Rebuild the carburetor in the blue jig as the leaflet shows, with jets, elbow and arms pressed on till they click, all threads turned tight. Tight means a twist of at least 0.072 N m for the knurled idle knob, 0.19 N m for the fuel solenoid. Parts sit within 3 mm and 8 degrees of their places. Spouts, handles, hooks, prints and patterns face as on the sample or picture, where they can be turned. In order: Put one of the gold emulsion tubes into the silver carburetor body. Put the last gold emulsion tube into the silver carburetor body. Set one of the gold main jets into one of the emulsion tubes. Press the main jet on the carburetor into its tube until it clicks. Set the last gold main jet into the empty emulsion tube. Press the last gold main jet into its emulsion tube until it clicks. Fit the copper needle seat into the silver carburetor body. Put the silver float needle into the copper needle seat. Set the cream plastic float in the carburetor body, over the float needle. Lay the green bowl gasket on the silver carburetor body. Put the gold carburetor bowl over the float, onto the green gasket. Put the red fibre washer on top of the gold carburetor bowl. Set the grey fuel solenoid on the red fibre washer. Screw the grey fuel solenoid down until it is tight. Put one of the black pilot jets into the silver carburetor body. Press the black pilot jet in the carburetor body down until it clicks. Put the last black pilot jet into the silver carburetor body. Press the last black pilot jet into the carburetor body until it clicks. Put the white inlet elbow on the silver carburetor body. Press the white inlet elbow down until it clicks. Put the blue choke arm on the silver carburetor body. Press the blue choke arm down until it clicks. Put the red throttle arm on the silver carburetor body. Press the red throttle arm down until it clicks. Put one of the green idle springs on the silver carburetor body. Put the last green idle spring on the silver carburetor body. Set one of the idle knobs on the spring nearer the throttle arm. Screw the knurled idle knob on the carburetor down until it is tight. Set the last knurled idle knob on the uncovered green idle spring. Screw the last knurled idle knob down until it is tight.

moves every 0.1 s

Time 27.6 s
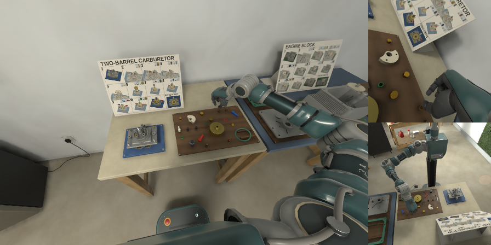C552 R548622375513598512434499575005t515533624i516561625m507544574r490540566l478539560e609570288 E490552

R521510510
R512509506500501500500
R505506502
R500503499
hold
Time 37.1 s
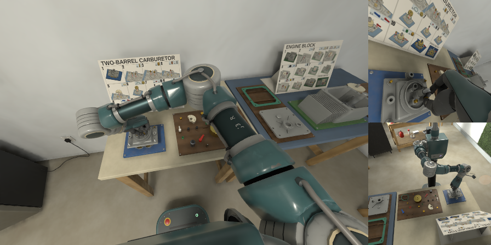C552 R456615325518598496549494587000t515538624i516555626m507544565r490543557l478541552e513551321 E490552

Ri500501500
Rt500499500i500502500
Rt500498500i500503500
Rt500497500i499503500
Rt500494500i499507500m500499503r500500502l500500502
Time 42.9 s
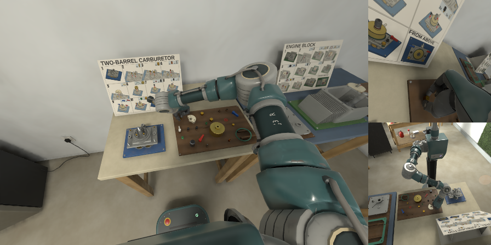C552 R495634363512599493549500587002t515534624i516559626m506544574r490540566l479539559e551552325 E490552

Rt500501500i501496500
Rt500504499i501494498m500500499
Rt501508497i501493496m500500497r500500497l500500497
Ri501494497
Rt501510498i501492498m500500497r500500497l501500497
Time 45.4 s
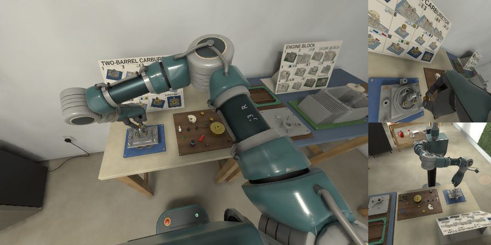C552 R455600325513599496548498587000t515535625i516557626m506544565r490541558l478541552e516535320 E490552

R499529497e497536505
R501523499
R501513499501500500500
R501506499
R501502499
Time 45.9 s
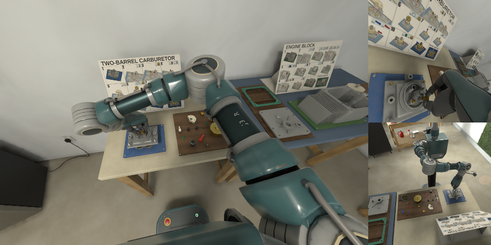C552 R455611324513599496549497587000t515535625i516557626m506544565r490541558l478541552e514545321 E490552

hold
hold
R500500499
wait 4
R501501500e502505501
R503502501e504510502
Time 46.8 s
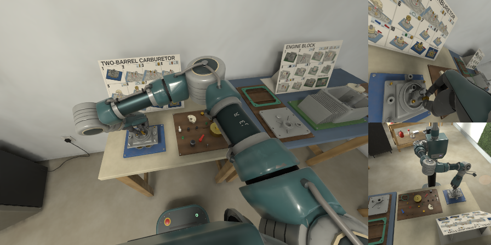C552 R455611324513599496549497587000t515535625i516557626m506544565r490541558l478541552e515546321 E490552

R503502501e504512502
R502502500e502509501
R501502499e503505501
R501501499
R500501499t502508497r499501500
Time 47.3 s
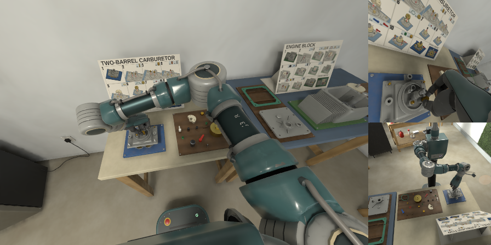C552 R456612325513599496549497587000t515535625i516557626m506544565r490541558l478541552e516550322 E490552

R500502499
R499503499
R499503499
hold
hold
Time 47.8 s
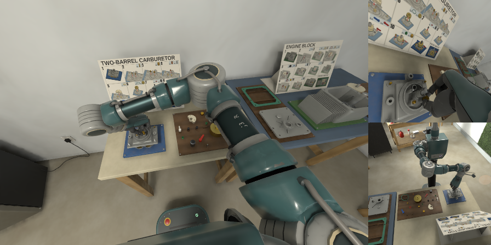C552 R456613325513599496549497587000t516535624i516557626m506544565r490542558l478541552e516550322 E490552

R500500499
hold
hold
hold
R500500499t500504499i501496499
Rt500501500i500501500
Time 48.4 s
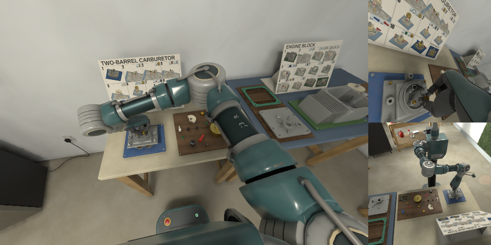C552 R456613325513599496549497587000t516535624i516557626m506544565r490542558l478541552e516550322 E490552

Rt500499500
R500500499t500498500i500501500
Rt500498500i499502500
Rt500497500i499503500
Rt500496500i499506499m500499503r500499502l500499502
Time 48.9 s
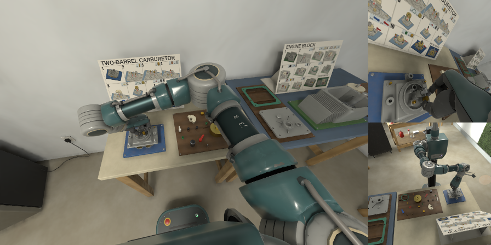C552 R456613325513599496549497587005t516532625i515559627m506544565r490542558l478541552e516551322 E490552

Rt500498500i500504499m500499505r501498504l500499504
Rt499501500i500502499m500500504r501497504l500499503
Rm500500502r500499505
Rm500500502r500501504l500500502
Rm500500502r500501503
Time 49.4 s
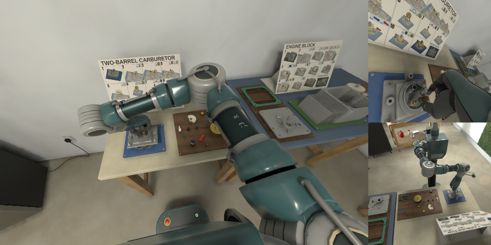C552 R456613325513599496549497587007t515531625i515563625m506543569r490540563l478540555e516551322 E490552

Rm500500502r500500502
Rm500500502l501500502
R500498499m500500502
R500496499m500500502
R500494499m500500502l500499501
R500492498
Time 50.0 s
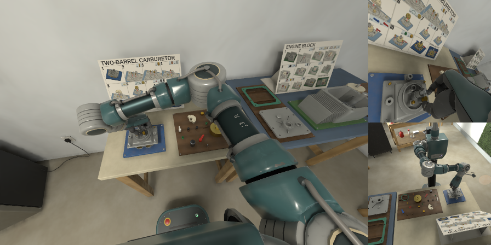C552 R456612325513599496549497587006t515531625i515563625m506543573r490540566l479540559e516550322 E490552

R500493498m500501501
R499496499
hold
hold
hold
Rt500506500i500495500
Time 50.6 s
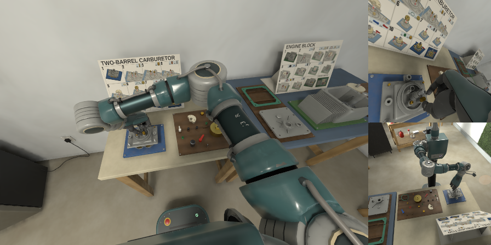C552 R456610325513599496549497587006t515532625i515563625m506544574r490540566l478539559e516549322 E490552

R501500499
Rt500506500i500495500
Rt500505500i501495500
Rt500505500i501495500
Rt500505500i501495500
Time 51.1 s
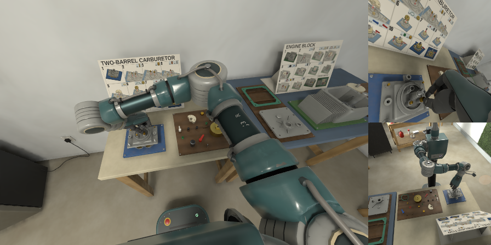C552 R456610325513599496549497587000t515541625i516555626m506544574r490540566l478539559e517549322 E490552

Rt500503499
R500501499t501507498i501494498m500500499r500500499l501500499
Rt501512496i502489496m500500497r500500497l501500497
R500502499t500506498i500495498
R500503499m500500497r500500497l500500497
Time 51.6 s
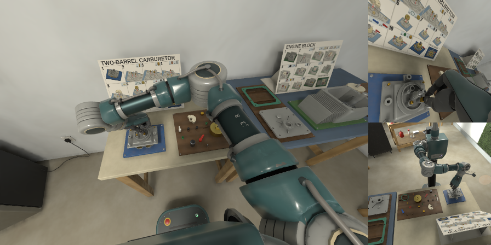C552 R456611325513599496549497587000t515543624i516553626m506544571r490540563l479539557e517549322 E490552

R499506499m500500497r500501498l500501498
R499508499t501504499i501496499m500500497r500501498
R500509499t501507498i501493498
R501512499t502511496i502488495m500500498r500501498l500501499
R501515500t502507498i501491497
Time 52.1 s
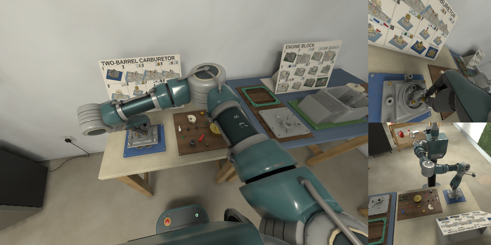C552 R455613326512599497549497587000t513544624i516554626m507544568r490541560l479541554e516551323 E490552

R501515500
R501515500t503508498i501491497
Rt504506498i502491497
hold
hold
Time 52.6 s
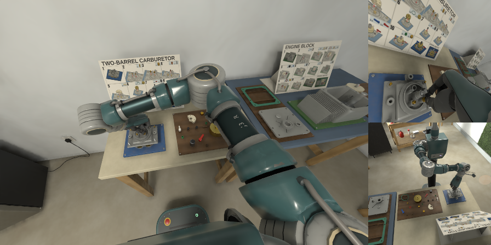C552 R455613326512599497549497587000t512544623i517555626m507544567r490541560l479541554e516551323 E490552

R502506499t502503499i500496498
R502499499t500501500i499500500
R505494500t499500500i499502500
R510491500t499499500e509489502
R521491502500496500500t500498499i500503500e520478504
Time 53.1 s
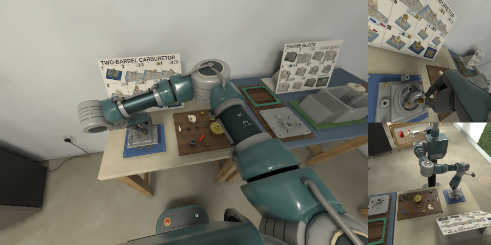C552 R459610326513599496548497588000t512542624i516556626m507544567r490541560l479541554e519548323 E490552

R532494505500490500500t501493500i499506500m500500502r500500502l500500502e534469505
R542499509500486500500t502488501i499509500r500499504e545469504
R547504510500483500500t502490501i499507500m500500502r500499505e555479503
R549505511500481500500t502494500m500500502r500499503l500500502e561489500
R549506511500481499500m500500502r500500502e564494496
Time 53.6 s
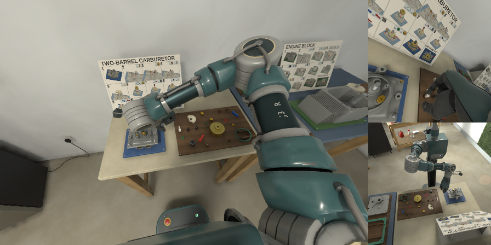C552 R482611331513599500521498598009t514530624i515564626m507544570r491540565l478541557e543536324 E490552

R549506510500481499500m500500502e568500491
R548506510500482499500m500500502l501498502e572505486
R549506510500482499500m500500502e571506478
R549506510500481499500m499500502l500499501e569504470
R549506511500481500500l500500501e568505462
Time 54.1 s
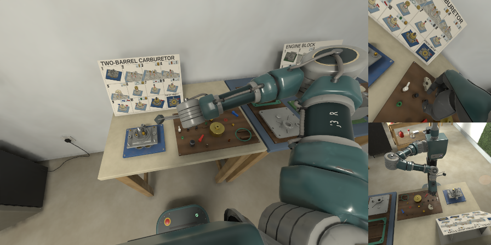C552 R508615337513599503485498599009t515530624i515565626m506544573r491540565l479539559e580538315 E490552

R549506511500482500500m500500501e567507455
R549506510500482499500m500500501e559510451
R549505510500481499500e554516446
R549505510500481499500e547521444
R550506510500481499500e538522445
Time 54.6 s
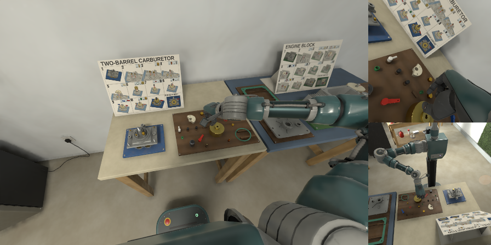C552 R534618344512599507453499588009t515530624i515565626m506544574r491540566l479539560e610544289 E490552

R550506511500481499500
R549506511500481499500
R548506510500481499500
R546507509500482499500
R541510508500482499500
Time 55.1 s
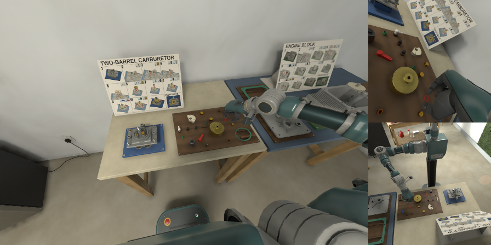C552 R560622350509599510426500568009t515530624i515565626m506544574r491540566l479539560e621551268 E490552

R533513506500481499500
R520514504501483499500
R508512502501487499500
R501508499500492500500
R499504498500497500500
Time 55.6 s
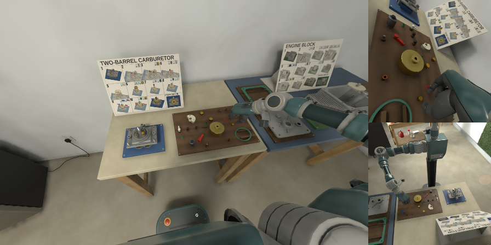C552 R567628352506599512413500549009t515530624i515565626m506544574r491540566l479539560e621552268 E490552

hold
hold
hold
R498505498
R498511497
R498513497
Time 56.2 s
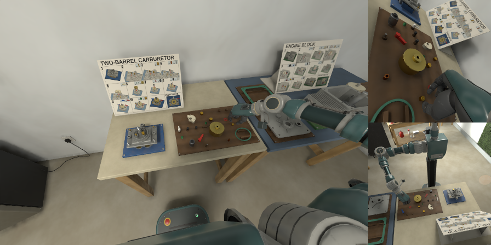C552 R567630352507599512413500549009t515530624i515565626m506544574r491540566l479539560e621552269 E490552

R498511498
R499506499
R499503499
hold
hold
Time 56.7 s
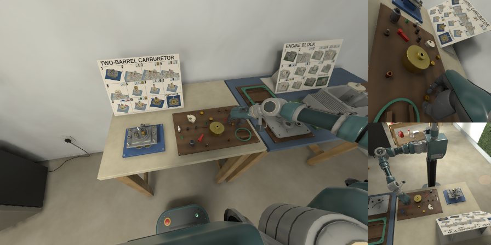C552 R567634352507599512413500549009t515530624i515565626m506544574r491540566l479539560e620552270 E490552

hold
Rt501504501i501493500
hold
Rt501505500i501493500
R499499498t500506500i501493500
Rt500506500i501493500
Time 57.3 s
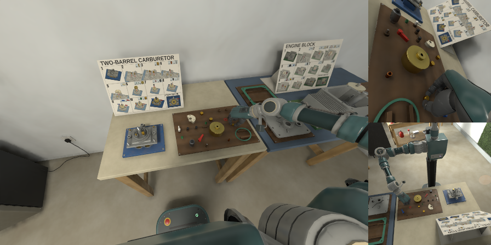C552 R567634351507599512413500549001t515534625i516558627m506544574r491540566l479539560e620552270 E490552

Rt500504499i501495498
Rt501508497i501491496m500500497r499500498l500500498
Rt501509496i501493496r500500497
Rm500500497r500500497l501500497
Rt501508497m500500497r500500497
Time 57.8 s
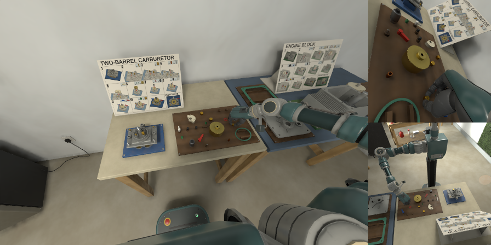C552 R567634351507599512413500549000t515535624i516557625m506544571r490540563l479539557e620552270 E490552

Rm500500497r500500497l501501498
Rt501507498m500500497r500500497l500500498
hold
R498496499i501493498m500500497r500501498l500500498
R498489498
R492482497
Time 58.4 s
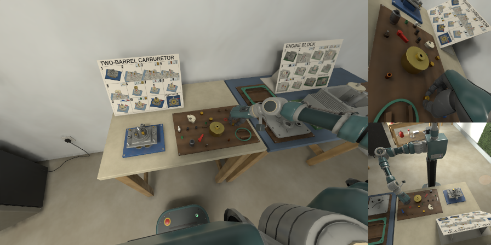C552 R567632351507599512413500549001t515535624i516557626m506544566r491541559l479540554e620552269 E490552

R482476494m500500498r499501499l500501499
R469474492
R457475489500501500500
R450478488
R448480487
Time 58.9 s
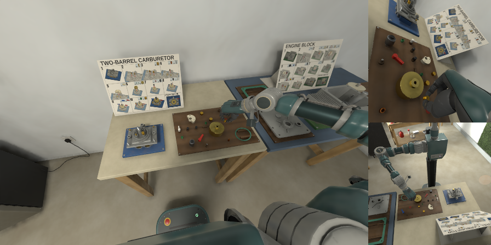C552 R549620347507599512413500550001t515535624i516556626m506544564r490542558l478541553e619550272 E490552

R447482486500501501500e490488523
R447481486e486486527
R447481486e483486530
R447482486500501500500e479487533
R447481486501501501500e476485533
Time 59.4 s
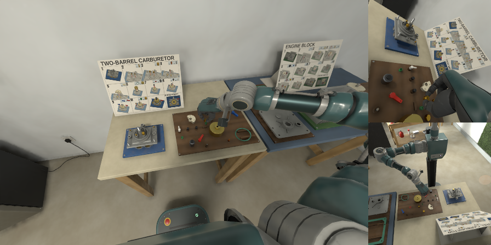C552 R522611340507599512414500551001t515535624i516556626m506544564r490542558l478541553e611544287 E490552

R447482486
R448481486500501501500
R447482486
R447482486500502501500
R447481486e456481530
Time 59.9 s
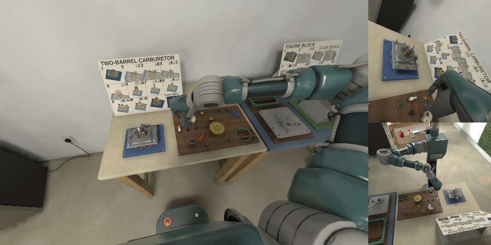C552 R494601333506599513415499553001t515535624i516556626m506544564r490542558l478541553e593535306 E490552

R448481486
R448481486
R448482485500501500500t502508498r500501499l500501499
R448481486e447482515
R447484486501501501500e446483511
